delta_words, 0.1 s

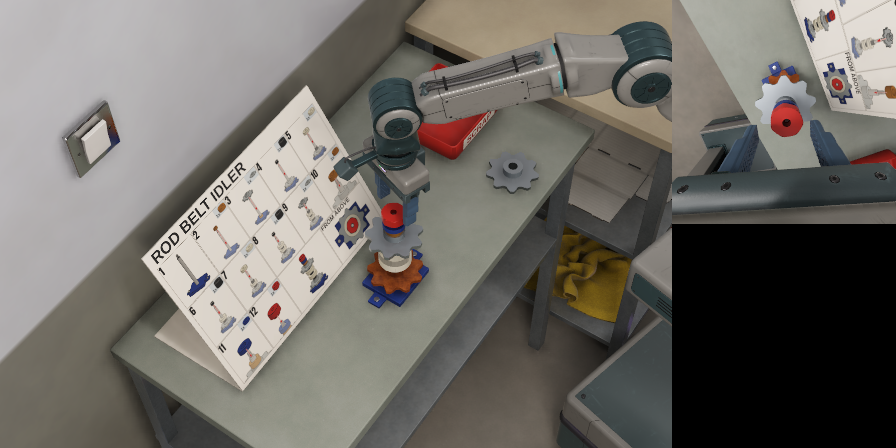R 10 1407 1085, -1 100 0, -57 -1 82, 58. Camera 1621, -5 80 60, 100 6 0

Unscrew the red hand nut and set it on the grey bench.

R left 4 down 21 away 1
